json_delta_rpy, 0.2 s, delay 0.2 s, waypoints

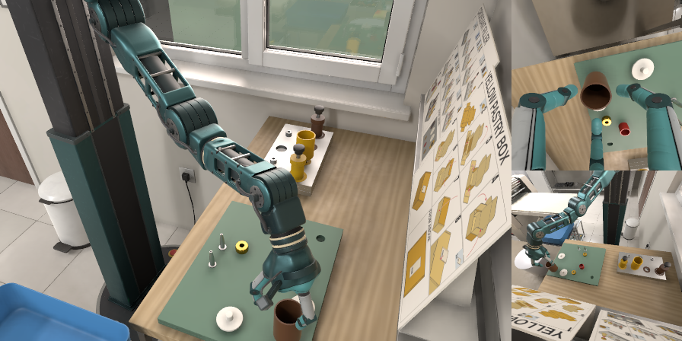R 651 -299 146, -1 0 -100, -81 59 1, 68, tips 0 -42 153, 37 21 153, -37 21 153. Base. Camera 793 -720 810, -35 71 -61, 90 44 -1

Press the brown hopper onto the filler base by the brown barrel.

{"arm": {"position": {"x": 1.2, "y": 0.4, "z": -9.3}, "rotation": {"roll": -0.3, "pitch": -0.3, "yaw": 0.3}, "index": {"index_x": 0.0, "index_y": -0.2, "index_z": 0.1}, "middle": {"middle_x": -0.3, "middle_y": 0.3, "middle_z": -0.9}}, "base": {"forward": 0.1, "left": 0.0, "turn_left": 0.0}}
